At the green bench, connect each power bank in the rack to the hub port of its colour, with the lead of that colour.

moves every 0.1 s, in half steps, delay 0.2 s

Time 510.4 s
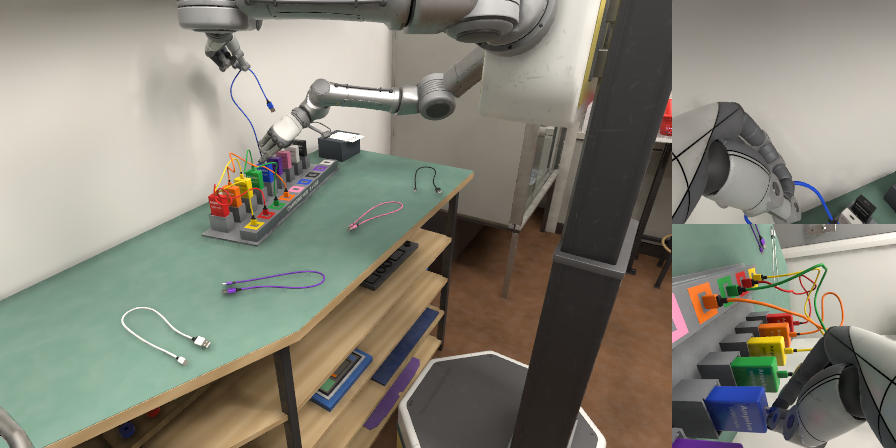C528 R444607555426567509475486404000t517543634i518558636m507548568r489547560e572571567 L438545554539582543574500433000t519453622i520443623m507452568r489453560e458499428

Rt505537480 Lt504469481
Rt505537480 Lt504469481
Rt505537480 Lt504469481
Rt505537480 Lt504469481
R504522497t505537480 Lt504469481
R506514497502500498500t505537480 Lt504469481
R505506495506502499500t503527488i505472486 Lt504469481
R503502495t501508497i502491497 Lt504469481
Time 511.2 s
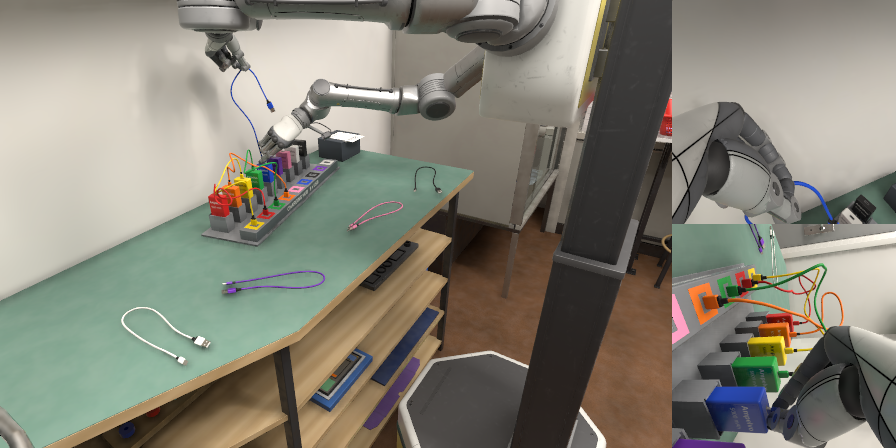C528 R444608555426567509475485404000t517543634i518558636m507548568r489547560e572571567 L438545554539582543574500433000t519453622i520443623m507452568r489453560e458499428

R505498495502502500500t500499500i500501500 Lt504469481
R506498497502502500500 Lt504469481
Ri499500500 Lt504469481
Rt500500499i500500499 Lt504469481
Rt500498499i500502499 Lt504469481
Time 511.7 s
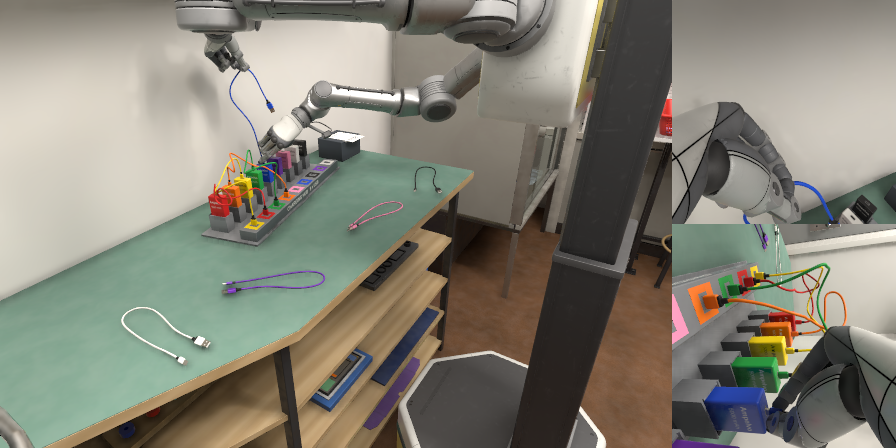C528 R444607555427567512473488404000t517540634i518560636m507548568r489547560e573572567 L437545554539582543574500433000t519453622i520443623m507452568r489453560e458499428

Rt499494500i499507499m500500502r500498504 Lt504469481
Rt498489500i498511499m500500505r500499505 Lt504469481
Rt499493500i499508500m500497506r500499506 Lt504469481
Rt500497500m500499507r500499506 Lt504469481
Ri500500501m499501504 Lt504469481
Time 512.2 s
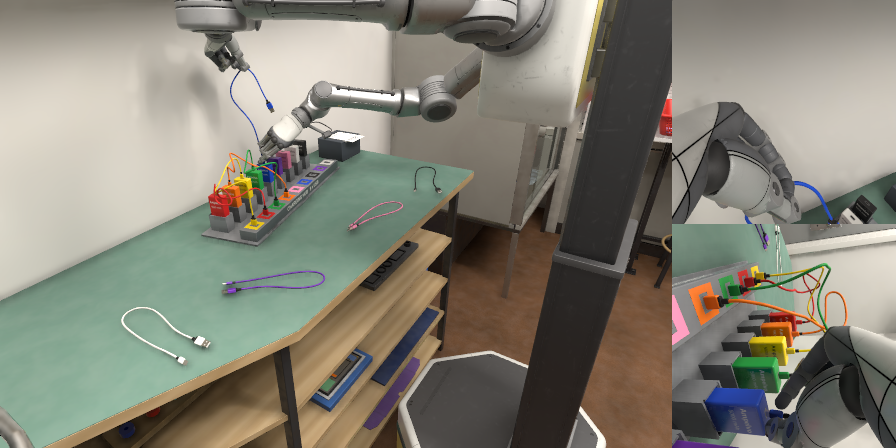C528 R444607555427567512473488404007t516534634i517566635m507548570r489546563e573572567 L438545554539582543574500433000t519453622i520443623m507452568r489453560e458499428

Rm499501505r500498504 Lt504469481
Rm500500502 Lt504469481
Rm500500502 Lt504469481
Rm500500502 Lt504469481
Lt504469481
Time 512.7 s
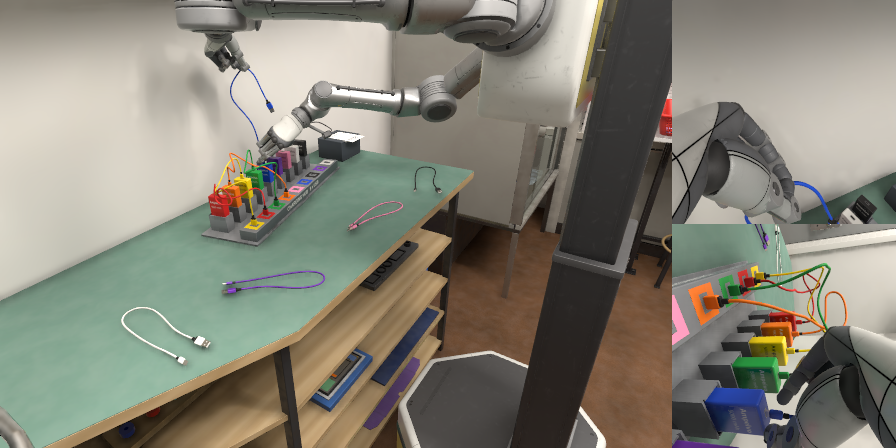C528 R444607555427567512473488404011t515531634i516570636m507547579r489543571e573572567 L438545554539582543574500433000t519453622i520443623m507452568r489453560e458499428

Rm500500501 Lt504469481
Lt504469481
L506498499t504469481
Lt504469481
Lt504469481
Lt504469481
Lt504469481
Lt504469481
R504498499504504501500 Lt504469481
R506496497512510500500 Lt504469481
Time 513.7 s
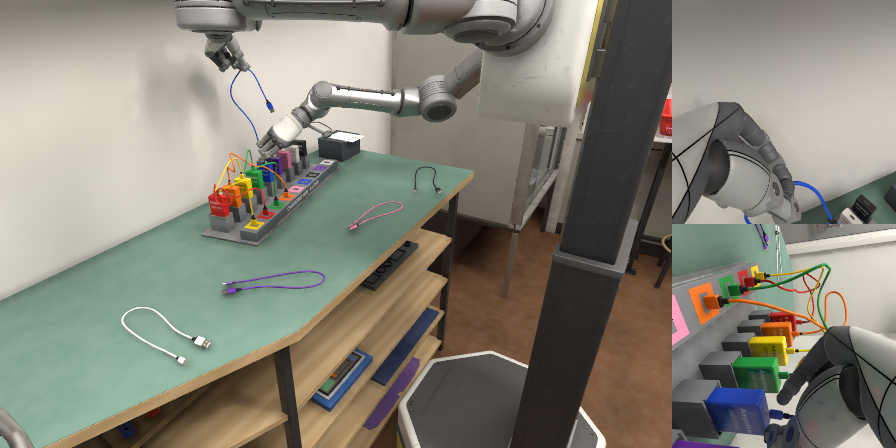C528 R444607555427567512473488404011t515531634i516570636m507547580r489543571e573572567 L438545554539582543574500433000t519453622i520443623m507452568r489453560e458499428

R505494495516514499500e505510495 L506496501t504469481
R505494495516516501500e506506499 Lt504469481
R505494495512512502500 L504498499t504469481
Re498498498 Lt504469481
Lt504469481
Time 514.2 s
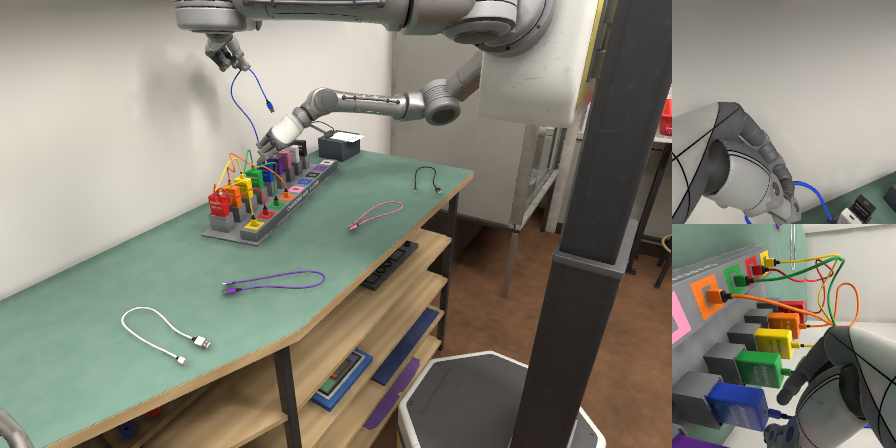C528 R445607555429565528463499407011t515531634i517570636m507547580r489543571e575575566 L438545554539582543574500433000t519453622i520443623m507452568r489453560e458499428

R502498502t500499501i500499500 Lt504469481
Rt500502501i500495500 Lt504469481
Rt501504500i501494500 Lt504469481
Rt501506500i501494500 Lt504469481
Rt501506500i501494500 Lt504469481
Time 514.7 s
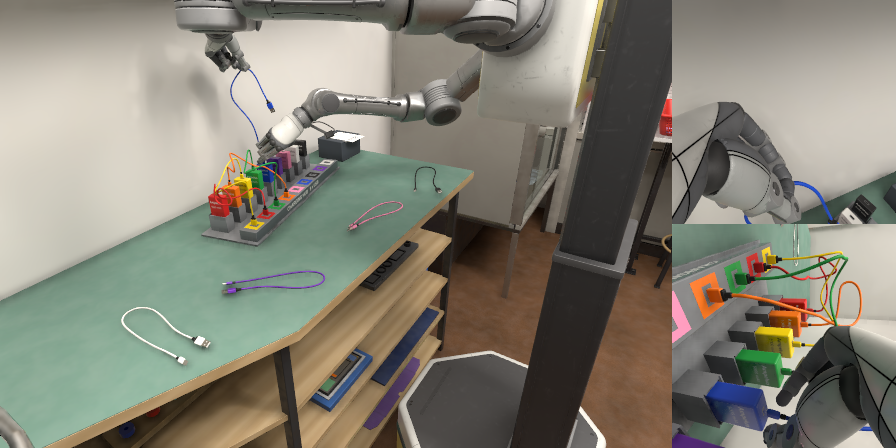C528 R445607555429564529462500407010t515531635i517568636m507547580r489543571e576575566 L438545554539582543574500433000t519453622i520443623m507452568r489453560e458499428

Ri500494500 Lt504469481
Rt501505500i500494500 Lt504469481
Rt501505500i501494500 Lt504469481
Rt501503500i501497499 Lt504469481
Rt501515494i503483493m500500498r500500499 Lt504469481
